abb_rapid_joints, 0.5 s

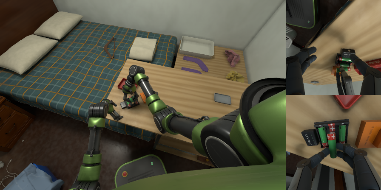R joints -7 24 71 41 -104 102, 551 -94 843, -23 -3 -97, 11 -99 0, 13, tips 0 -16 145, 12 14 147, -12 14 146. L joints -20 -3 106 0 -60 -145, 495 22 855, 1 -39 -92, 99 11 -3, 86, tips 0 52 145, 12 -51 147, -12 -51 146. Torso joints 655. Base. Camera 99 -22 1646, 50 -17 -85, -32 -95 0
T_ROB_R: MoveAbsJ [-6.7,24.1,70.7,41.4,-103.6,102.1], vmax, fine, tool0;
T_ROB_R: g_MoveTo 12.8;
T_ROB_R: Set_thumb [0.0,-16.2,144.7];
T_ROB_R: Set_index [11.5,13.7,146.6];
T_ROB_R: Set_middle [-11.5,13.7,146.4];
T_ROB_L: MoveAbsJ [-19.5,-3.0,106.5,-0.3,-60.0,-145.4], vmax, fine, tool0;
T_ROB_L: g_MoveTo 85.6;
T_ROB_L: Set_thumb [0.0,51.6,145.4];
T_ROB_L: Set_index [11.5,-50.9,146.6];
T_ROB_L: Set_middle [-11.5,-51.3,146.2];
Set_torso [655.1];
Set_base [0.0,0.0,0.0];

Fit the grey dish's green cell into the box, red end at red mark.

T_ROB_R: MoveAbsJ [-6.4,25.2,65.1,40.7,-100.5,99.3], vmax, fine, tool0;
T_ROB_R: g_MoveTo 0.0;
T_ROB_R: Set_thumb [0.0,-2.5,139.4];
T_ROB_R: Set_index [11.5,1.8,141.7];
T_ROB_R: Set_middle [-11.5,2.7,142.4];
T_ROB_L: g_MoveTo 86.0;
T_ROB_L: Set_thumb [0.0,52.0,145.1];
T_ROB_L: Set_index [11.5,-51.9,146.0];
T_ROB_L: Set_middle [-11.5,-51.5,146.1];
